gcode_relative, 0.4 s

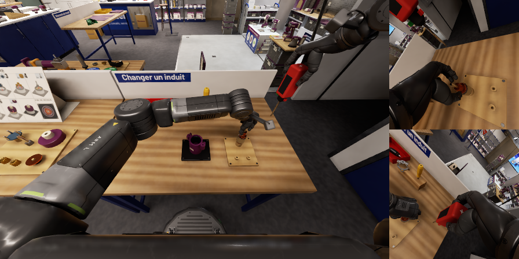R 485 -336 348, 0 0 -100, 98 22 0, 36, tips 15 20 124, 24 71 125, 6 72 125, -10 43 56, -22 41 51. L 441 -228 124, 0 0 -100, -65 76 0, 34, tips 15 -22 124, 23 -71 125, 6 -71 126, -10 -40 66, -22 -39 60. Base. Head 0 50. Camera 72 -4 574, 64 0 -77, 0 -100 0

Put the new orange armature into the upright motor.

T1 G91 G1 X-0.4 Y-0.4 Z0.0 A0.0 B0.0 C0.0 S20.9
T2 G91 G1 X0.3 Y0.2 Z-2.1 A0.0 B0.0 C0.0 S34.0
